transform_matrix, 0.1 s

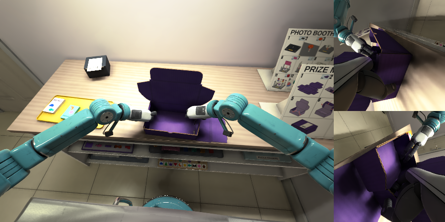R 513 -94 28, 44 -9 -89, 6 100 -6, 0, tips 17 36 107, 20 50 108, 6 45 61. L 502 129 30, 61 -2 -79, 2 100 -1, 6, tips 19 -51 121, 24 -72 129, 2 -72 132. Base. Head 5 54. Camera 150 7 564, 58 5 -81, 8 -100 0
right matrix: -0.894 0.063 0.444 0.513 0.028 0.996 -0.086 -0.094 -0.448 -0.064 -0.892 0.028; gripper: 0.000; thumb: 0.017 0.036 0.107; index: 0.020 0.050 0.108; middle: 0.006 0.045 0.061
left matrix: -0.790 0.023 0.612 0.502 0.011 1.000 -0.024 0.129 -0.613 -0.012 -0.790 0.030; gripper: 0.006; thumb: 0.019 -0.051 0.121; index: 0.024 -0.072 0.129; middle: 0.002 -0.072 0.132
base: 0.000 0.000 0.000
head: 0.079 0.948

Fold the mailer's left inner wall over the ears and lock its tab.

right matrix: -0.899 0.060 0.434 0.511 0.024 0.996 -0.088 -0.096 -0.438 -0.069 -0.896 0.017; thumb: 0.021 0.060 0.092; index: 0.023 0.031 0.092; middle: 0.007 0.045 0.063
left matrix: -0.790 0.021 0.613 0.504 0.007 1.000 -0.025 0.125 -0.613 -0.015 -0.790 0.030; gripper: 0.000; thumb: 0.019 -0.075 0.106; index: 0.022 -0.060 0.128; middle: 0.002 -0.063 0.130
head: 0.078 0.949
